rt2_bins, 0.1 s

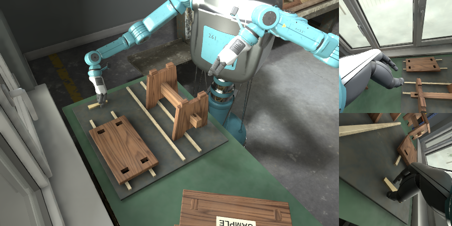R 614 -393 27, 23 -11 -97, 43 90 0, 18, tips 15 24 124, 15 70 125, 6 44 74. L 523 159 427, -1 -45 -89, -100 -8 5, 16, tips 16 -25 124, 15 -68 125, 6 -43 74. Base. Camera 1205 466 986, -56 -40 -73, -58 81 0

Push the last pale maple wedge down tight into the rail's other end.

0 128 128 128 128 128 128 207 128 128 128 128 128 128 128 128 128 128 128 128 128 128 128 212 128 128 128 128 128 128 128 128 128 128 128 128
